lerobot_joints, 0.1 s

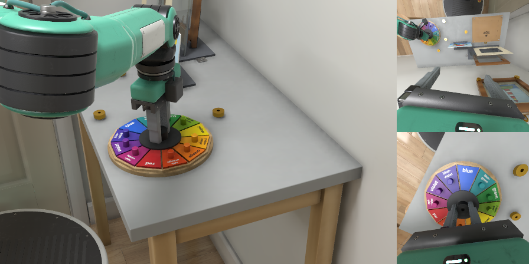R joints 98 53 -112 126 -95 75 -77, 449 -223 832, 0 0 -100, 49 87 0, 27. L joints 138 22 -99 79 -48 108 -120, 515 86 1309, 0 0 -100, 0 100 0, 110. Torso joints 554. Camera 425 -1093 1383, 9 84 -54, 99 -13 -2
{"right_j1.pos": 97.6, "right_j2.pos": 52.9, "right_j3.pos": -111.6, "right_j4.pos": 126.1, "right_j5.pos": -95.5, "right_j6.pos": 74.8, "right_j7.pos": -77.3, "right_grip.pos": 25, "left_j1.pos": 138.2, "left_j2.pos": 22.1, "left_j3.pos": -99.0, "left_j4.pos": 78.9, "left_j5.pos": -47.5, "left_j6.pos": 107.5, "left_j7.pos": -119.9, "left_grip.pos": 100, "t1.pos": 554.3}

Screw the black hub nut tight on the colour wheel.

{"right_j1.pos": 96.6, "right_j2.pos": 52.6, "right_j3.pos": -111.5, "right_j4.pos": 125.7, "right_j5.pos": -96.1, "right_j6.pos": 75.0, "right_j7.pos": -49.8, "right_grip.pos": 1, "left_j1.pos": 138.1, "left_j2.pos": 21.9, "left_j3.pos": -99.1, "left_j4.pos": 78.7, "left_j5.pos": -47.6, "left_j6.pos": 107.6, "left_j7.pos": -120.1, "left_grip.pos": 100, "t1.pos": 553.6}
